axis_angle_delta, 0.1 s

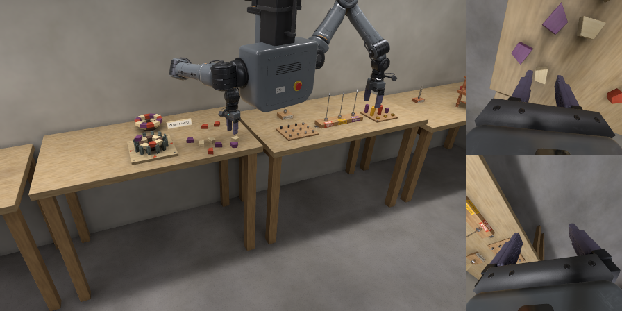R -111 -577 1108, 0 0 -100, -94 34 0, 94. L 312 46 933, 0 0 -100, 99 11 0, 46. Base. Camera -1149 907 1782, 74 -44 -51, -52 -86 -2

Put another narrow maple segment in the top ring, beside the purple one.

right position: 0.0 0.1 0.0; rotation: 0.85 -0.53 -0.01 0.1
left position: -0.3 -1.5 -1.7; rotation: -0.15 -0.28 0.95 1.6
base: 0.0 0.0 0.0
